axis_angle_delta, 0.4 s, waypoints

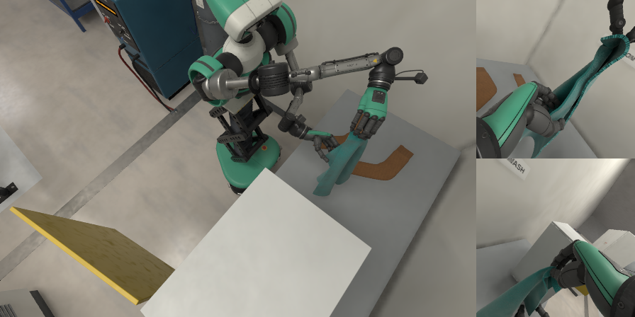R 581 -76 1342, 15 -39 -91, 34 -84 42, 0, tips 14 45 122, 19 58 125, 4 56 125, -12 52 122, -27 54 110. L 546 -101 1156, 86 -44 -28, -46 -89 0, 29, tips 15 -25 124, 21 -69 125, 4 -68 125, -12 -68 122, -28 -71 109. Base. Camera 544 -589 1993, -30 27 -91, 75 66 -5

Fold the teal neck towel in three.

right position: 0.0 0.0 0.0; rotation: 0.02 -0.63 -0.78 0.1; thumb: 0.7 3.5 -2.3; index: 0.1 -2.4 -1.1; middle: 0.1 -1.2 -0.6
left position: 0.0 0.0 0.0; gripper: 1.7; thumb: 0.0 -0.5 0.0; index: 0.0 0.6 0.0; middle: 0.0 0.8 0.0; ring: 0.0 0.8 0.0; little: 0.0 0.9 0.0
